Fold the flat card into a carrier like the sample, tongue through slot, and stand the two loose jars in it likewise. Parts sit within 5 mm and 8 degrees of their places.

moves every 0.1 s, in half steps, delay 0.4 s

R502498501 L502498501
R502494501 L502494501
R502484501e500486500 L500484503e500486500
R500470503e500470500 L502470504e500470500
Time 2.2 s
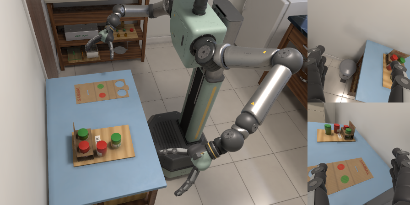C548 R444748561475531408406469515126t500425645i523574647m500574647r477574647e520741672 L533710362419553475458479588126t500576645i523426647m500426647r477426647e634644441

R502458504e500460500 L503456502e500460500
R503450502e497456500 L503448502e500456503
R502450501e497456500 L502448501e499456502
R500452503e497456500 L500452503e499456502
R500458503e500460500 L500456503e500458500
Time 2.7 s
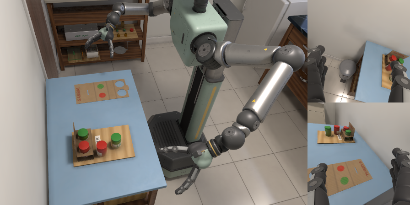C548 R444743561475531408406469515126t500425645i523574647m500574647r477574647e520737672 L533705362419553475458479588126t500576645i523426647m500426647r477426647e634641441

R502458501e500460500 L503456502e500458500
R502460501e500460500 L503458502e500460500
R503460502e500460500 L503460502e498462499
R503460502e501462498 L502460501e500462497
R502458501e501460498 L502458501e498460499
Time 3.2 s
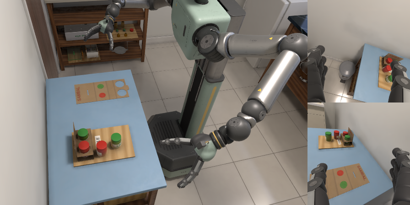C548 R444730561475531408406469515126t500425645i523574647m500574647r477574647e519726672 L533692362419553475458479588126t500576645i523426647m500426647r477426647e633629442

R502460501e500460500 L502458501e498460499
R500460503e500460500 L503458502e500460500
R502468504e503462500 L503466502e500464497
R502478501e504470498 L502478504e499472494
L500492503
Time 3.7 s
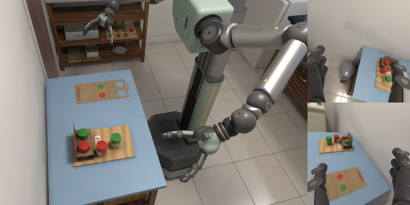C548 R444719561475531408406469515126t500425645i523574647m500574647r477574647e519715672 L533682362419553475458479588126t500576645i523426647m500426647r477426647e634618441

R502498501
hold
hold
hold
B498499500
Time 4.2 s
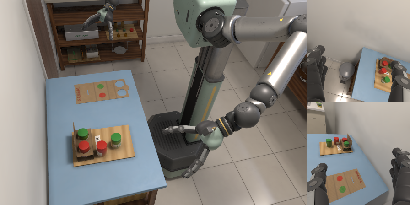C548 R444714561475531408406469515126t500425645i523574647m500574647r477574647e520706672 L533676362419553475458479588126t500576645i523426647m500426647r477426647e634610441

B490493502
B479484505
B467475508
B459469510
B454466511
B454466511
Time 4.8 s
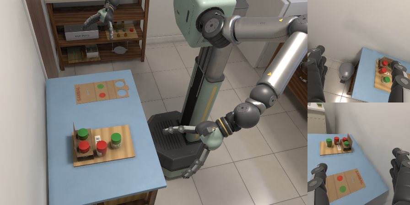C548 R444714561476531408406469514126t500425645i523574647m500574647r477574647e521707673 L533677362419553475458478588126t500576645i523426647m500426647r477426647e635610442

B458469510
B467475508
B477483505
B490492503
hold
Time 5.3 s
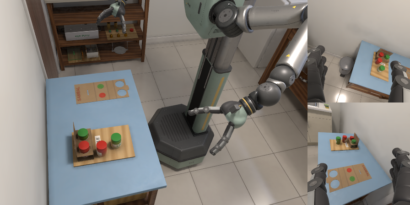C548 R462713580479531407406469511126t500425645i523574647m500574647r477574647e533706693 L558675385420553471455479587126t500576645i523426647m500426647r477426647e655610467

hold
hold
hold
hold
hold
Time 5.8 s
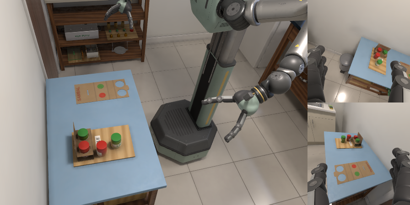C548 R469713588481530407405469510126t500425645i523574647m500574647r477574647e538707702 L569675395421553470453479586126t500576645i523426647m500426647r477426647e664610478

hold
hold
hold
R498494496496500499500t500501500i500499500m500499500r500499500 L477506510510496503500
R495488493492498501500t500504500i500496500m500496500r500496500 L451512523524494509500
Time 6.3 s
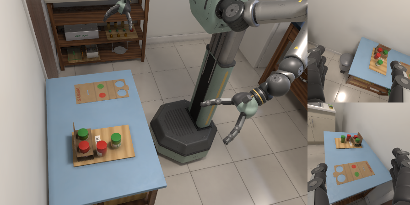C548 R468714587481531407405469509126t500425645i523574647m500574647r477574647e538706702 L568676394421553470453479586126t500576645i523426647m500426647r477426647e664610478

R491484488487498500500t500508500i500492500m500492500r500492500 L424520535537490511500
R487482484486496499500t500510500i500490500m500490500r500490500 L401526542547486514500
R485480480483496499500t500502501i500499500m500499500r500499500 L386532548554484515500
R483476476480496500500t500510502i500496501m500496501r500496501 L380534548556484516500
R483472474476496499500t500498499i500499499m500499499r500499499 L378534552558484517500
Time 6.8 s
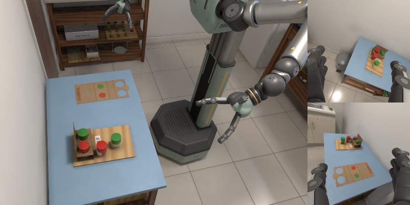C548 R467713586481528406405469510126t500426645i523572647m500572647r477572647e537707701 L563678396420553473452470583126t500576645i523426647m500426647r477426647e663612475

R479472471473494499500t500501498i500497499m500497499r500497499 L384532551558484517500
R477478464473492499500t500500498i500498499m500498499r500498499 L384530556558484517500
R477486459476490499500t500506501i500497501m500497501r500497501 L382526562559482516500
R478498457478488498500t500516503i500492502m500492502r500492502 L386518571560482511500
R481512457482486496500t500501500i500501500m500501500r500501500 L392510583561484507500
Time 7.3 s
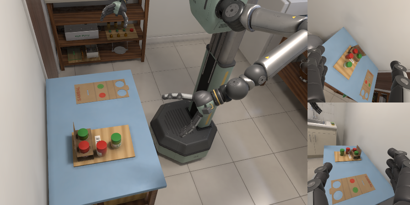C548 R463707579485512402405473511110t500436647i523564647m500564647r477564647e534713694 L532687407415551488451428549126t500576645i523426647m500426647r477426647e654626460

R490528461491486495500i500502499m500502499r500502499 L398502590563484504500
R498538468501488496500 L402498596564484502500
R503544474507488495500 L405496598563486501500
R503548477508488493500t500498499 L404496600563486501500
R504550482511490493500 L405498598564484500500e404568499
